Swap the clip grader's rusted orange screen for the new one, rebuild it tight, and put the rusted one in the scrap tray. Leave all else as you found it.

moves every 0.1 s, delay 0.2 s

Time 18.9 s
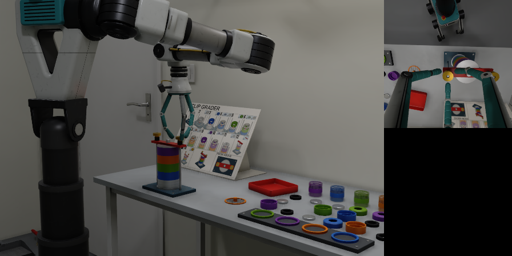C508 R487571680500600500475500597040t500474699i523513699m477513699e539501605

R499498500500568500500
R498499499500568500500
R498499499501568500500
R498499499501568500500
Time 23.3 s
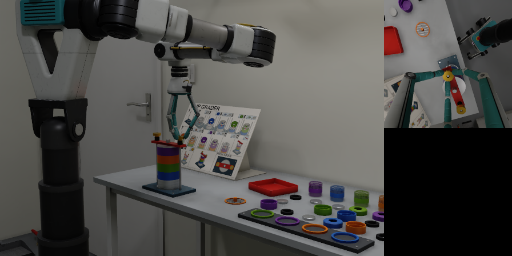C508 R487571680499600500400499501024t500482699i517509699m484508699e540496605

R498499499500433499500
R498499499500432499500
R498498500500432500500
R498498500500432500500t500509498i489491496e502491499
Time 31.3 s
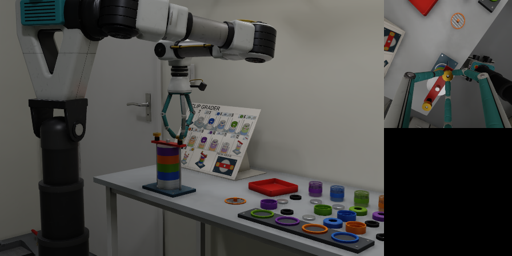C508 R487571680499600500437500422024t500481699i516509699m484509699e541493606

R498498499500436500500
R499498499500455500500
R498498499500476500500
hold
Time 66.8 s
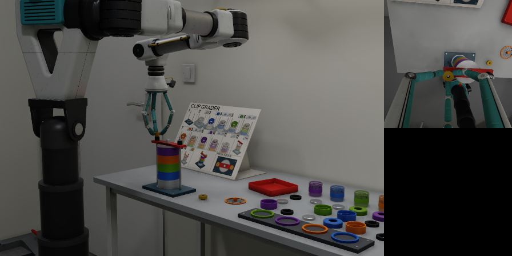C508 R465571702500600500527500404025t500482699i516510699m484509699e525482635

R499499499500523500500t500498500i501501500m499500500
R499499499500542500500t500498500i502501500m498501500
R499499499500558500500t500498500i502501500m498501500
R499499500500565500500t500495500i504502500m496502500e502505497
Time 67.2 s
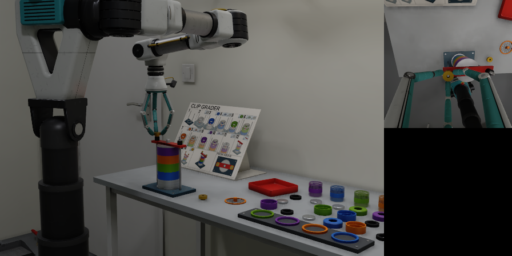C508 R465571702500600500513500401029t500480699i518511699m482510699e525483635

R498499500501567500500m496502500
R498499500500568500500
R498499499500568500500
R499499499500568500500e500506499
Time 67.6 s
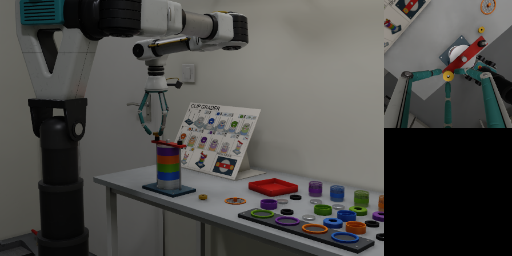C508 R465571702500600500441500419038t500475699i522513699m478513699e525485634

R499499500500567500500
R499499500500567500500
R498499499500568500500
R499499499500568500500e500506499
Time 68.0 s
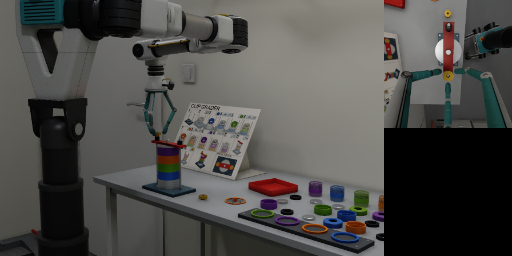C508 R465571702500600500401500486039t500474699i522513699m477513699e525487634

R498499500500568500500
R499499500500568500500
R498499500500568500500
R499499499500568500500
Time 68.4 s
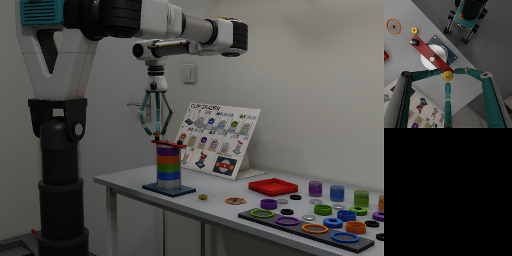C508 R465571702500600500421500561039t500474699i522513699m477513699e525489633

R499499499500567500500e500508498
R499499499500567500500
R498499500500568500500
R498499500500568500500
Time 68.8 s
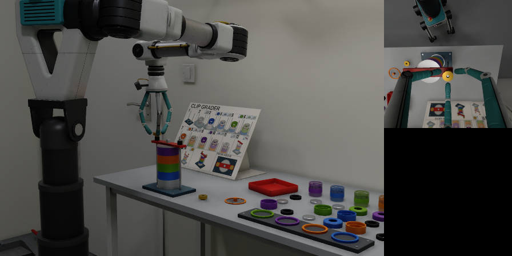C508 R465571702500600500489500599039t500474699i522513699m477513699e525493633

R498499500500568499500e499509498
R499499499500568499500
R499499499501568500500
R499499499501568500500
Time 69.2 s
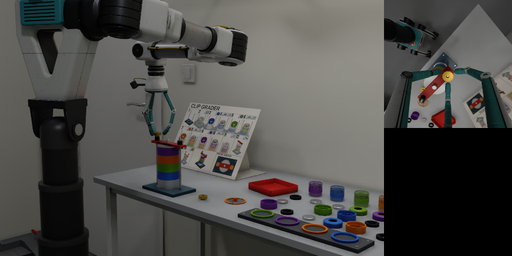C508 R465571702500600500564500577039t500474699i522513699m477513699e524496632

R499499499501567500500e499510497
R498499500500564500500
R498499500500545500500
R498499500500524500500
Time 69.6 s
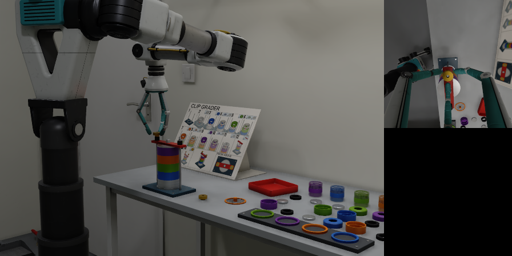C508 R465571702500600500600500508039t500474699i522513699m477513699e524500632

hold
hold
hold
Rt500501500i498499500m502499500
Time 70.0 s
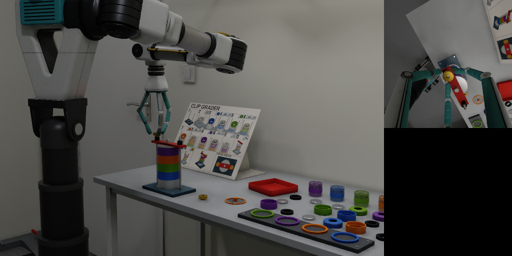C508 R465571702500600500597500477039t500474699i522513699m477513699e523502631

R499499499t500507500i493496500m507496500
Rt500500501i499499500m501499500
Rt500504499i493496498m507496498
Rt500509497i488493496m512493496
Rt500512497i486492496m514492496
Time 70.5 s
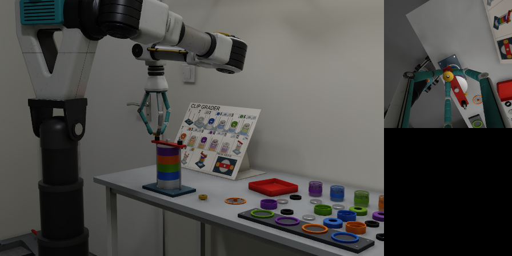C508 R465571702500600500597500477030t500478699i518511699m482511699e523502631

Ri487493496m513493496
hold
R498499500500497500500
R498499500500478500500
R498499500500457499500
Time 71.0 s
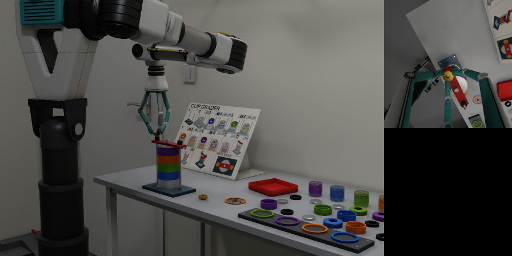C508 R465571702500600500597500478024t500481698i516509699m484509699e524502631

R498499499500440499500e503487502
R498499499500434500500
R499499499500433500500i489491496m515494495
R499499499499432500500
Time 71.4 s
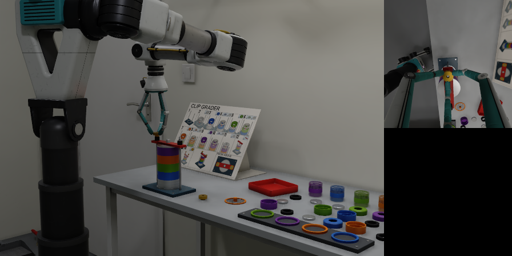C508 R465571702500600500596500527024t500482698i515510699m483509699e524500632

R499499500500432500500
R498499500500432500500e502489501
R498499500500432500500
R499499500500432499500
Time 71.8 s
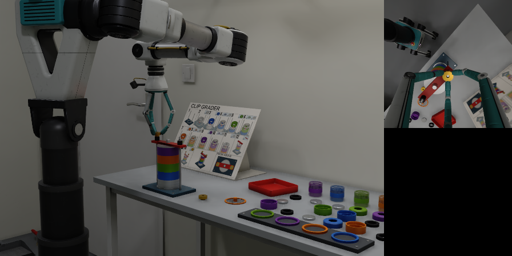C508 R465571702500600500548500588024t500481698i516509699m484509699e524496632

R498499500500432499500
R499499500500432500500i488493496m513494496
R499499500499432500500e502488501
R499499500499432500500
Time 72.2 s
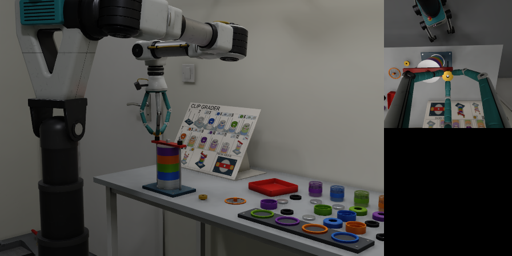C508 R465571702500600500470500595024t500481698i516509699m484509699e525493633

R498499500500432499500
R499499500500433500500
R499499499500432500500
R499499500500432500500e501492500
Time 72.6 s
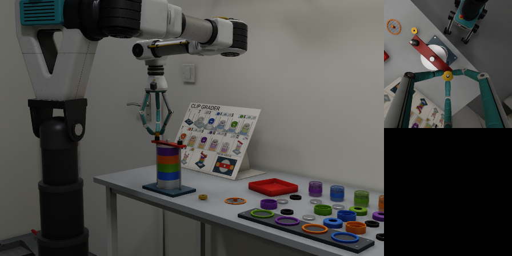C508 R465571702500600500415500553024t500481699i516509699m484509699e525489634

R498499500500432500500
R498499500500432500500
R498499500500432500500
R498499500500432500500e502492499
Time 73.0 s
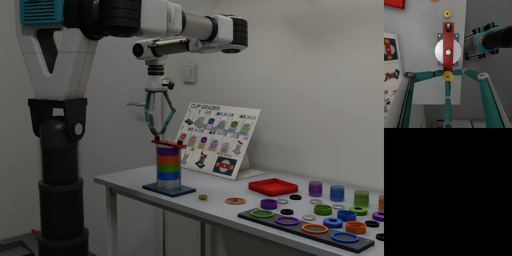C508 R465571702500600500406500467024t500481698i516509699m484509699e525487634

R498499500500432500500
R498499500500432500500
R498499500500432500500i486493495m513495496
R499499500500436500500e501492500
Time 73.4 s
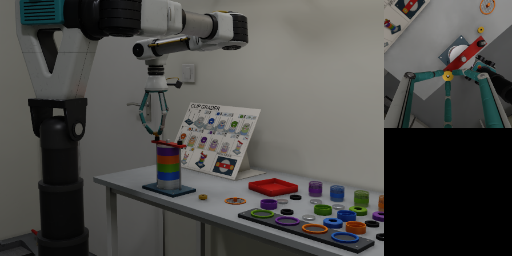C508 R465571702500600500458500409024t500481698i516509699m484509699e525484634

R498499500501455500500
R498499499501476500500
hold
hold
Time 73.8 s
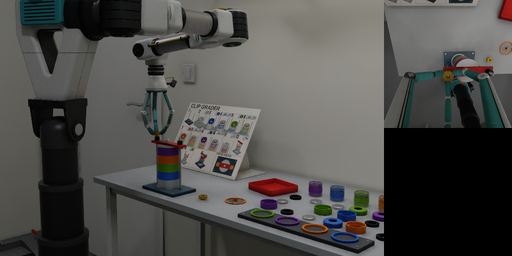C508 R465571702500600500520500402024t500482698i516510699m484510699e525482635

hold
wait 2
R498499500500501500500t500504499i493496498m507497498
R498499500500506500500t500501500i500500501m500500501
R498499500500523500500t500499500i501501500m499500500
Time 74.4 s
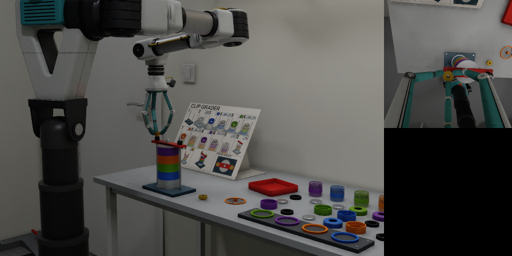C508 R465571702500600501527501404024t500482698i516510699m484510699e525482634

R498499499500543500500t500498500i501501500m499501500
R499499499500558500500t500497500i501501499m498501499
R499499499500565500500t500497500i501501500m498501500
R499499500500567500500t500497500i502502500m497501500e501505498
